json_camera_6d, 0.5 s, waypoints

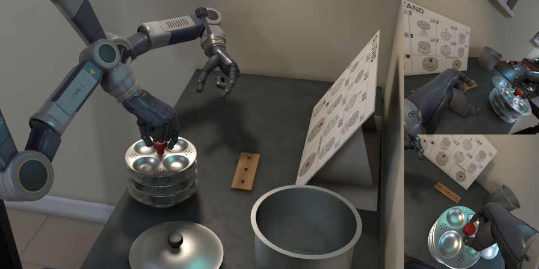R -95 19 1297, 2 83 55, 97 12 -22, 21, tips 15 22 124, 15 72 125, 6 44 63, -10 43 56, -22 41 51. L 26 -112 1470, -41 84 -34, -87 -25 42, 33, tips 15 -14 124, 15 -80 125, 7 -44 74, -10 -40 66, -21 -39 60. Base. Camera 884, -3 -83 -55
{"right": {"position": [-0.095, 0.019, 1.297], "rotation": [0.246, -0.541, 0.804, 0.969, 0.117, -0.217], "gripper": 0.021, "thumb": [0.015, 0.022, 0.124], "index": [0.015, 0.072, 0.125], "middle": [0.006, 0.044, 0.063], "ring": [-0.010, 0.043, 0.056], "little": [-0.022, 0.041, 0.051]}, "left": {"position": [0.026, -0.112, 1.470], "rotation": [-0.268, -0.473, -0.839, -0.870, -0.255, 0.421], "gripper": 0.033, "thumb": [0.015, -0.014, 0.124], "index": [0.015, -0.080, 0.125], "middle": [0.007, -0.044, 0.074], "ring": [-0.010, -0.040, 0.066], "little": [-0.021, -0.039, 0.060]}, "base": [0.000, 0.000, 0.000]}

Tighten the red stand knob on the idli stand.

{"right": {"position": [-0.095, 0.017, 1.297], "rotation": [-0.702, -0.375, 0.606, 0.711, -0.407, 0.573], "gripper": 0.024, "thumb": [0.015, 0.019, 0.124], "index": [0.015, 0.074, 0.125], "middle": [0.006, 0.043, 0.074], "ring": [-0.010, 0.040, 0.063], "little": [-0.021, 0.039, 0.058]}, "left": {"position": [0.026, -0.111, 1.470], "rotation": [-0.268, -0.473, -0.839, -0.870, -0.255, 0.421], "gripper": 0.034, "thumb": [0.016, -0.014, 0.124], "index": [0.015, -0.080, 0.125], "middle": [0.007, -0.044, 0.074], "ring": [-0.010, -0.040, 0.066], "little": [-0.021, -0.039, 0.060]}, "base": [0.000, 0.000, 0.000]}
